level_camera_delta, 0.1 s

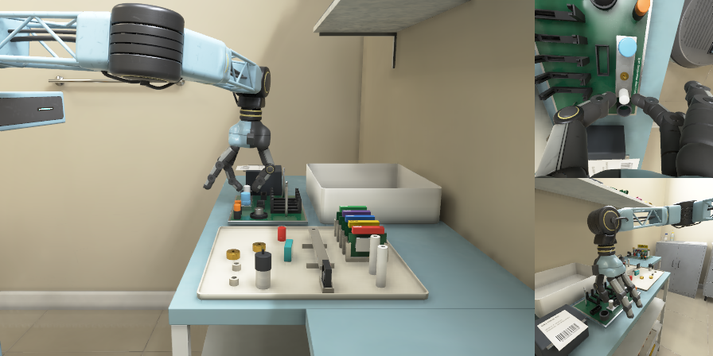R -55 259 1193, -6 100 1, -100 -6 0, 24, tips 0 -25 175, 30 105 171, 0 23 178, -30 104 171. Camera 321, 0 20 98, 100 0 0

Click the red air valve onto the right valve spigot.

R500488499500501500503t500498501i500515489m500502500r500515490
